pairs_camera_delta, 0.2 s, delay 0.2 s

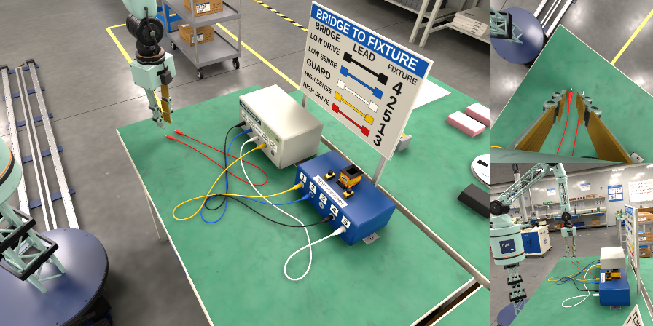R -296 -160 1228, 0 71 71, 52 -60 61, 28. Base. Camera 841, 1 -71 -71

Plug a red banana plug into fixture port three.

position x=+4 y=+9 z=+5 rotation rx=-0.2 ry=+0.1 rz=+0.2 | base forward=+0 left=+0 turn_left=+0.0
